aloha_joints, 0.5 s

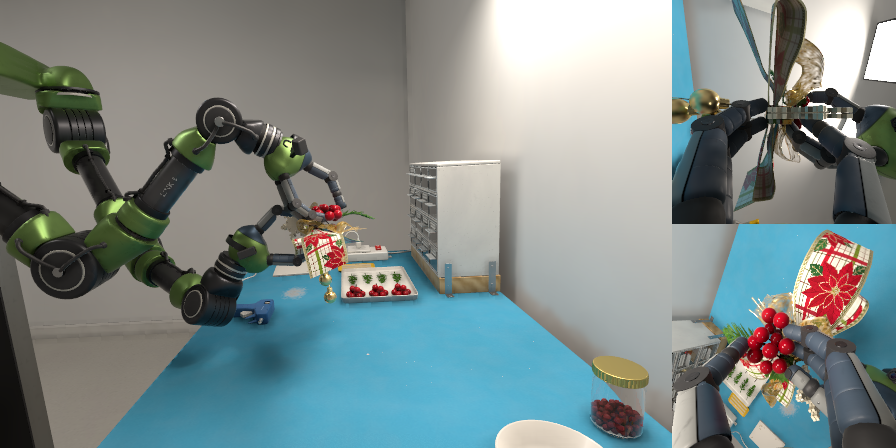R joints -7 39 98 14 -75 149, 762 -130 273, 47 -5 -88, -73 -59 -36, 40, tips 0 -48 145, 12 8 146, -12 11 148. L joints -39 39 40 27 81 136, 737 -114 245, 95 14 28, -29 5 95, 35, tips 0 27 146, 12 -26 147, -12 -25 147. Torso joints 545. Camera 808 -790 364, -3 99 -17, 100 2 -6
[-0.674, 0.674, 0.706, 0.471, 1.407, 2.380, 0.28, 0.000, 0.027, 0.146, 0.012, -0.026, 0.147, -0.012, -0.025, 0.147, -0.117, 0.681, 1.718, 0.250, -1.309, 2.592, 0.32, 0.000, -0.048, 0.145, 0.012, 0.008, 0.146, -0.012, 0.011, 0.148, 0.545]

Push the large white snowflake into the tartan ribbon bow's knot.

[-0.684, 0.710, 0.637, 0.514, 1.479, 2.410, 0.24, 0.000, 0.025, 0.145, 0.012, -0.023, 0.146, -0.012, -0.023, 0.147, -0.117, 0.680, 1.720, 0.251, -1.309, 2.591, 0.20, 0.000, -0.037, 0.145, 0.012, 0.005, 0.145, -0.012, 0.002, 0.144, 0.545]
